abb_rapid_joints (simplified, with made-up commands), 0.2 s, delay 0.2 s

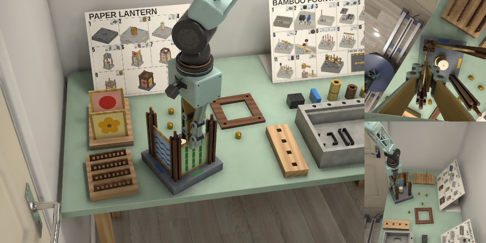R joints 30 33 117 0 30 -56, 608 -338 151, 0 0 -100, 43 -90 0, 4. Torso joints 147. Base. Camera 774 563 1019, -11 -74 -66, -99 16 -1
MoveAbsJ [30.4,33.3,116.6,0.3,30.0,-56.2], v10, fine, tool0;
g_MoveTo 3.8;
Set_torso [146.8];
Set_base [0.0,0.0,0.0];

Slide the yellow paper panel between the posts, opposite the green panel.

MoveAbsJ [30.4,33.4,116.6,0.3,30.0,-56.2], v10, fine, tool0;
g_MoveTo 17.0;
Set_base [-0.1,0.0,0.0];
